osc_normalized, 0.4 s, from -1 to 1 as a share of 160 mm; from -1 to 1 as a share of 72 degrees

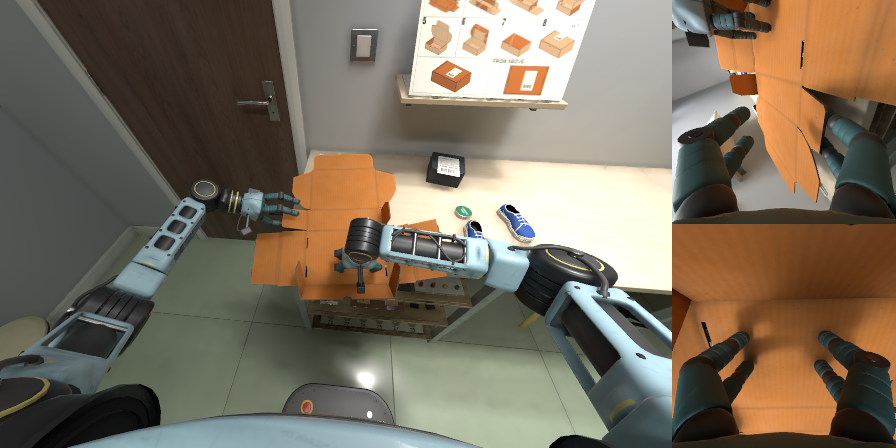R 458 -22 16, 32 0 -95, -8 100 -2, 71, tips 18 -43 131, 19 43 131, -19 43 131, -19 -43 131. L 565 183 92, 23 -87 -44, 23 48 -84, 70, tips 18 43 131, 19 -43 131, -19 -43 131, -19 44 131. Base. Camera 127 8 575, 65 6 -76, 9 -100 0

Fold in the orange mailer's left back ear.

[0.000, 0.000, 0.000, 0.000, 0.000, 0.000, -0.24, 0.000, 0.000, 0.000, 0.000, 0.000, 0.000, 0.000, 0.000, 0.000, 0.000, 0.000, 0.000, -0.023, -0.326, 0.168, -0.094, -0.009, -0.029, -0.24, 0.000, 0.004, -0.006, 0.000, 0.000, 0.000, 0.000, 0.000, 0.000, 0.000, 0.000, 0.000, 0.000, 0.000, 0.000]
